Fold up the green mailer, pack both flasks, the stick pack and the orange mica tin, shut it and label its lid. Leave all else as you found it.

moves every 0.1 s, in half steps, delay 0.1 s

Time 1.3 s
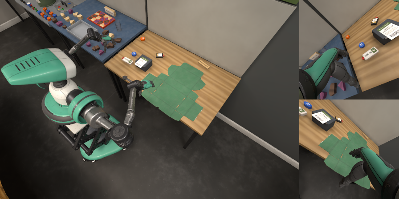C561 R484740406500600500562500578096t515488623i521606624m504606625r487607622l472604602e462678303 L405728511500600500437500422096t515512623i521394624m504394625r487393622l472396602e317726482

hold
Lm500502500
Li498500500m500519499r500511501l500502501
Li496500500m500544485r500542494l502524507
Li495500500m501555462r502563467l506554496
Lm502541456r503550448l507561468
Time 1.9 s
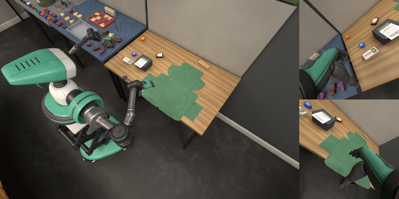C561 R484740406500600500562500578096t515488623i521606624m504606625r487607622l472604602e462678303 L405728511500600500438500422080t515512623i517394624m504439609r488438613l474424609e317726482

Li498500500m502517469r502523457l505538455
Lm501504488l501510466
Lm500501494l500499484
Lm500500496r500500498
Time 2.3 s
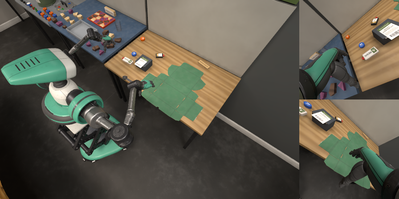C561 R484740406500600500562500578096t515488623i521606624m504606625r487607622l472604602e462678303 L405728511500600500438500422072t515512623i515395624m506457578r490461570l478461563e317726482

Rm500498500 Lr500499496l501500496
Ri498500500m500481499r500489501l500498501
Ri496500500m500456485r500458494l502476507 Lm500500499r500500498
Ri495500500m502445462r502437467l506446496 Lr500500499
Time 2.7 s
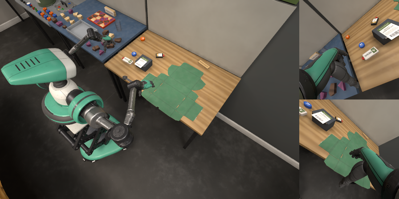C561 R484740406500600500562500578092t515488623i519605624m504583622r487590622l472597606e462678303 L405728511500600500438500422072t515512623i515394624m506456575r490460567l479461559e317726482

Rm502459456r503450448l507439468
Ri498500500m502483469l505462455
Rl501489465
Rm500499494l500500486
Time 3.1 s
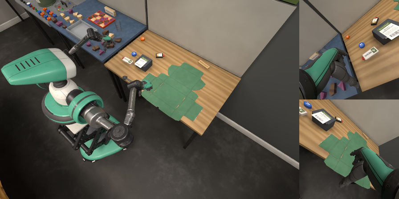C561 R484740406500600500562500578072t515488623i516605624m506544579r490540571l479538566e462678303 L405728511500600500438500422072t515512623i515394624m506456574r490460566l479461559e317726482

Rm500500496r500500495l501500495
R500498500l501501496 L500498500
Rr500501497l500501497e496500499 Le504506505
hold
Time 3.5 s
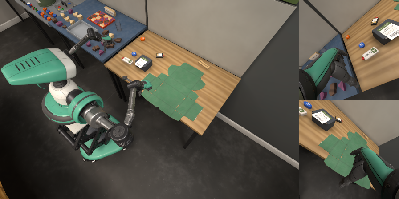C561 R484739406500600500562500578072t515488623i515605624m506544575r490540567l479539560e462678303 L405728511500600500438500422072t515512623i515394624m506456574r490460566l479461559e317726482

R498502501e496504499 L500502500e506514506
R500498500
hold
hold
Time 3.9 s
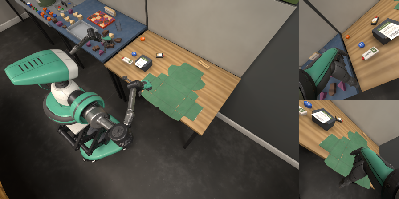C561 R484740406500600500562500578072t515488623i515606624m506544575r490541566l479539560e461678303 L405728511500600500438500422072t515512623i515394624m506456574r490460566l479461559e318728483

hold
hold
hold
B501495500
B502487500
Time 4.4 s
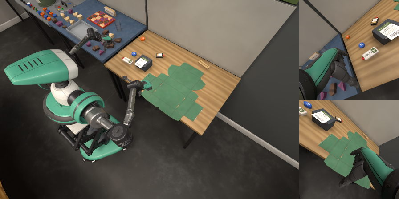C561 R484740406500600500562500578072t515488623i515606624m506544575r490541566l479539560e462678302 L405728511500600500437500422072t515512623i515394624m506456574r490460566l479461559e319727483

B503477499
B504469499
B506460498
B507453498
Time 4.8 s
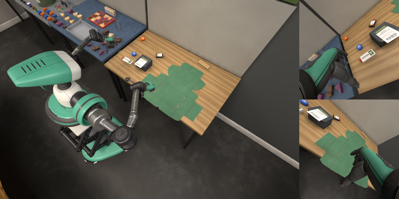C561 R492740401500600499563500578072t515488623i515606624m506544575r490541566l479539560e472678296 L413728506500600500437500422072t515512623i515394624m506456574r490460566l479461559e329728476

B508447498
B508442498
B509437498
B509434498
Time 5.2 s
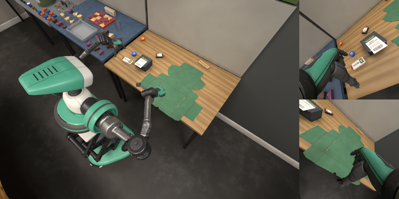C561 R512740388500600499563500578072t515488623i515606624m506544575r490541566l479539560e492678283 L434729494500600500437500422072t515512623i515394624m506456574r490460566l479461559e351727464

B510432498
B510431497
B510431497
B509433498
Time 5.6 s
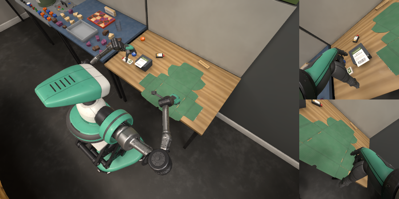C561 R537740373500600500564500577072t515488623i515606624m506544575r490541566l479539560e516678267 L460728479500600500436500423072t515512623i515394624m506456574r490460566l479461559e376727450

B509436498
B509441498
B508446498
B507452498
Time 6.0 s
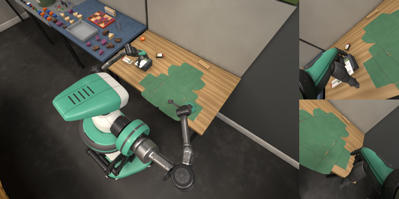C561 R560740358500600500564500577072t515488623i515606624m506544575r490541566l479539560e538678253 L483728464500600500436500423072t515512623i515394624m506456574r490460566l479461559e398727437

B506459499
B505467499
B503476499
B502485499
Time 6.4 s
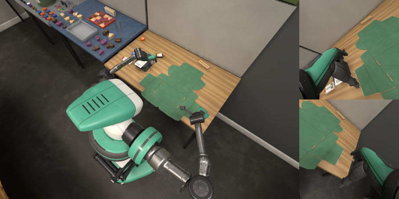C561 R574740349500600500564501577072t515488623i515606624m506544575r490541566l479539560e550678245 L498728456500600500436500424072t515512623i515394624m506456574r490460566l479461559e411727429

hold
hold
hold
B500499500
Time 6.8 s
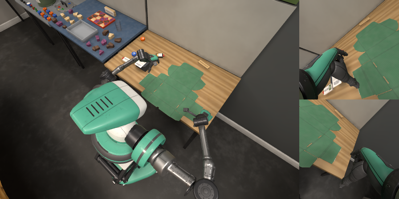C561 R576740348500600500564500576072t515488623i515606624m506544575r490541566l479539560e551678245 L500728455500600500435500424072t515512623i515394624m506456574r490460566l479461559e412727428

R497500505504502505500
R494502515513504513500
R486502528520506521500
R476498542526508529500
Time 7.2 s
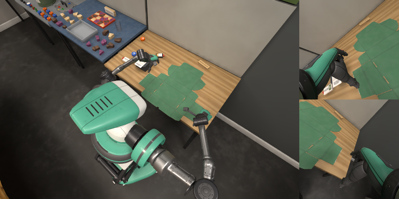C561 R575740350494600505566500575072t515488623i515606624m506544575r490541566l479539560e552680244 L500728454500600500435500424072t515512623i515394624m506456574r490460566l479461559e413727428

R471492554535510537500
R471486564543512547500
R469476573548516558500
R469464580553520567500
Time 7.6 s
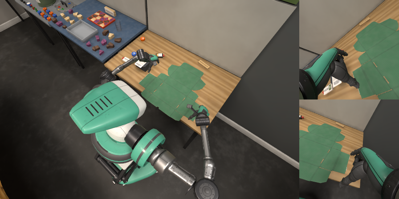C561 R568738363468589532572501570072t515488623i515606624m506544575r490541566l479539560e555690246 L500728454500600500435500424072t515512623i515394624m506456574r490460566l479461559e413727428

R475450584559522575500
R486436587564524584500
R502426583565528594500e517582532
R519422578565530603500e514584542
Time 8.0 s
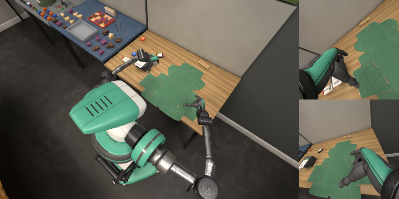C561 R563725382439540568578516560072t515488623i515606624m506544575r490541566l479539560e559706251 L500728454500600500435500424072t515512623i515394624m506456574r490460566l479461559e413728428

R538424572566530611500e512584551
R557436565565530620500
R574460560562530625500
R583488555558530631500
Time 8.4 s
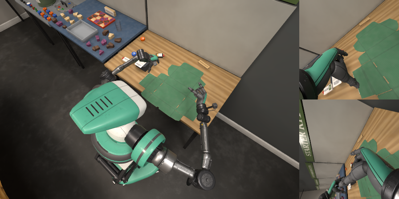C561 R573708397458458580564549559072t515488623i515606624m506544575r490541566l479539560e561724263 L500729454500600500435500424072t515512623i515394624m506456574r490460566l479461559e413728428

R589522553555532636500
R594550549551534643500
R591574546547536644500e483558600
R580588539539536639500e485534595
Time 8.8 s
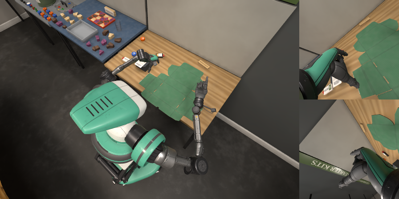C561 R594713406538426556520566573072t515488623i515606624m506544575r490541566l479539560e558739283 L500728454500600500435500424072t515512623i515394624m506456574r490460566l479461559e413728428

R557598534532534630500e485520589
R526608534524532625500e485514583
R491614537517530621500e484508581
R463612535509528617500e483502575
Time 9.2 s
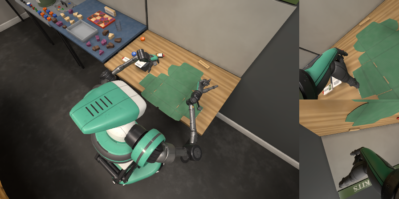C561 R606736412595482526486549586072t515488623i515606624m506544575r490541566l479539560e555742301 L500729454500600500435500424072t515512623i515394624m506456574r490460566l479461559e413728428

R447598526505524610500e485496564
R449578511501522601500e492490547
R465556495502522590500e502486527
R486534482503522581500e509484510
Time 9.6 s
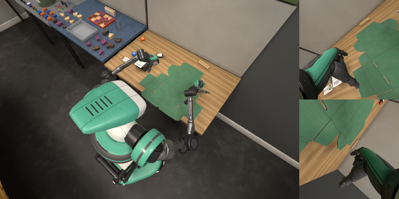C561 R595758416585553508472530591072t515488623i515606624m506544575r490541566l479539560e553741311 L500729454500600500435500424072t515512623i515394624m506456574r490460566l479461559e413727428

R499518473507520573500e514482498
R506500468509518566500e515482489
R507488470511518559500e516482486
R504482473512516555500e515484489
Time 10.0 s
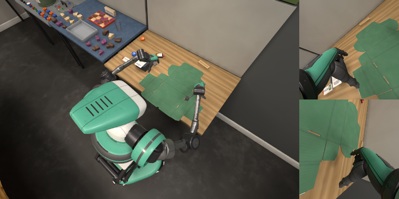C561 R594763411554584502475513596072t515488623i515606624m506544575r490541566l479539560e556738310 L500728454500600500435500424072t515512623i515394624m506456574r490460566l479461559e413727428

R503478478511514551500e513486489
R503472482511510545500e511486490
R501472485510508537500e510488491
R500472487508508531500e508490491
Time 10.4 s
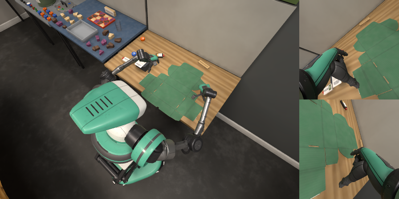C561 R593758406517598506484496599072t515488623i515606624m506544575r490541566l479539560e559734307 L500729454500600500435500424072t515512623i515394624m506456574r490460566l479461559e413728428

R498478488506506525500e506492494
R499482492506504519500
R501486496504502513500
R499492498
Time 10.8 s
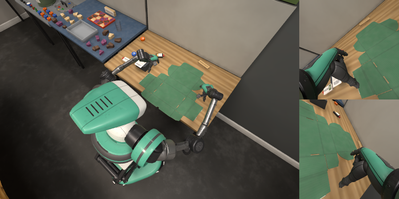C561 R592754404501599511490489599072t515488623i515606624m506544575r490541566l479539560e560733306 L500728454500600500435500424072t515512623i515394624m506456574r490460566l479461559e413727428

R499496498501500502500
hold
hold
hold
R499506504t500504501i500496501 L502510508502510499500t500496501i500504501
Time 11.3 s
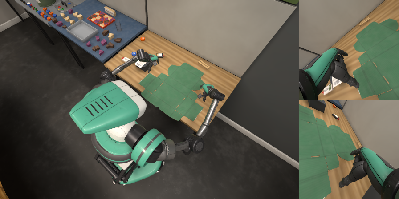C561 R592753404499599511490489599072t515488623i515606624m506544575r490541566l479539560e560733306 L500728454500600500435500424072t515512623i515394624m506456574r490460566l479461559e413727428

R500512506t500510501i500491501 L506520517501518497500t500490501i500509501
R501516508t500511501i500488501 L506526523501524497500t500489501i500512501
R501516508t500511500i500487496 L506526523501524496500t500489500i500513496
R501516508t500510495i500487489 L505528522501524496500t500490495i500513489
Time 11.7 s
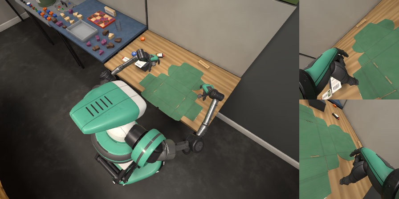C561 R592755405499599511490489599058t515497624i515596625m506544575r490541566l479539560e559734307 L501732457501600501428501431058t515503624i515404625m506456574r490460566l479461559e411729428

R501514508t500512488i501487483 L505528522503524497500t500488488i501514483
R501514508t501512483i501489487 L507526521503524497500t501488483i501511487
R501514508t501510487i500497493 L507524521501524496500t501490487i500503493
R501516508t500505493i500498498 L507526521501522496500t500495493i500502498
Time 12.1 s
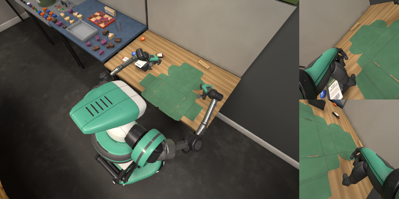C561 R592759407499599511490489599032t516514611i516577608m506544575r490541566l479539560e558735308 L503738462504600501416504447031t517486611i516424608m506456574r490460566l479461559e408731427

R501516508t499500500 L505528522503522497500t499500500
R501516508t500502499i501494499m500500499r500500499l500500499 L507528521503524497500t500498500i501505499m500500499r500500499
R501514508t500502499i500499500l501500500 L507528521501524497500t500498499i500501500m500500501
R500516506t500505498i500498500 L509530522501524496500m500500501
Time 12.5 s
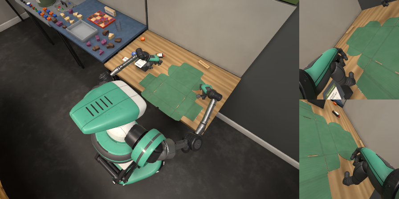C561 R593763409499599511490489599026t516517607i517573607m506544574r490541566l478539559e557735310 L504744467507600502408507462026t516483608i517426607m506456574r490460566l479461559e408732426

R500516506t500501500i499502501l500500501 L509532522501524496500
R501516508t500499500 L510536524501524497500
R501514508 L512540523503522497500
R501514508t500499500 L516548522503522497500m500500499
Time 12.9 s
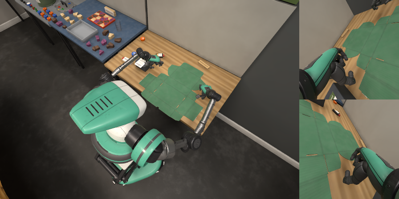C561 R593766410499599511490489599026t516519606i516575608m506544574r490541566l479539560e557736311 L507751472509600501403509478025t516481606i516425607m506456575r490460566l479461559e412733426

R501516508 L520556521501520497500
R502516508 L525558517501514497500
R501514508 L528560514
R501514508 L527562510
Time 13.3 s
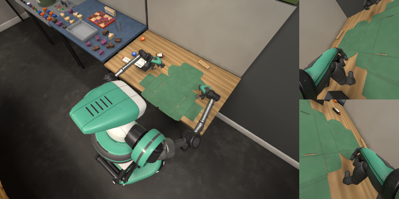C561 R593770412499599511490489599026t516519606i516575608m506544574r490541566l478539560e556736313 L511762476511599501401511490025t516481606i516425607m506456574r490460566l479461559e418735424

R500514506 L525558506500500500500
R501508504 L516538503
hold
hold
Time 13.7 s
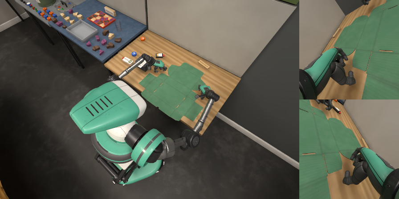C561 R593772413499599511490489599026t516519606i516575608m506544574r490541566l478539560e555736314 L516772478511599500401511490025t516481606i516425607m506456574r490460566l479461559e423736423

hold
hold
hold
R497526497 L502524499
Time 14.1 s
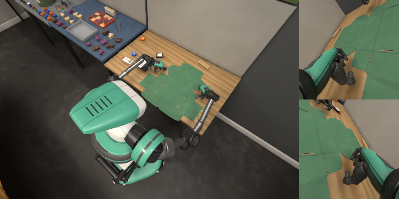C561 R593772413499599511490489599026t516519606i516575608m506544574r490541566l478539560e555736314 L516772478511599501401511490025t516481606i516425607m506456574r490460566l479461559e423736423

R494548494 L504548499
R494550496m500500501 L506550498
R497532499 L504530499
R499516503 L501528497
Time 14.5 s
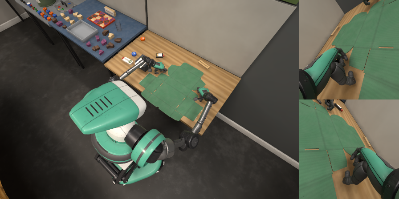C561 R592779412499599511490489599026t516519606i516575608m506544574r490541566l478539560e554739313 L516778478512599501401512490025t516481606i516425607m506456574r490460566l479461559e424738422

R501510504 Lt500501501
L503528501t501502501
hold
hold
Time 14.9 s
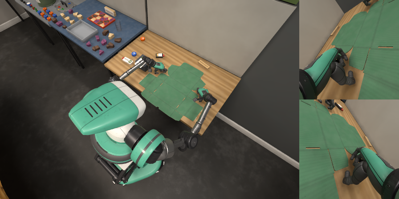C561 R592781412499599511490489599026t516519606i516575608m506544575r490541566l478539560e553739313 L516778477511599501401511490025t516481606i516425607m506456574r490460566l479461559e425737422

Lt501502501
hold
R504502505
R504504507 Lt501502501
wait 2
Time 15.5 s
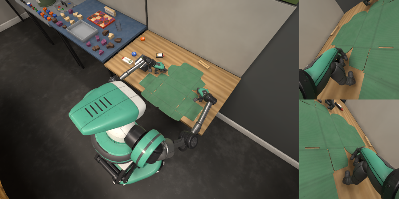C561 R592781412499599511490489599026t516519606i516575608m506544575r490541566l478539560e553739314 L516778477510599502401511490026t516482606i516425607m506456574r490460566l479461559e425737422

R504502505
hold
hold
R501506504
R501508504
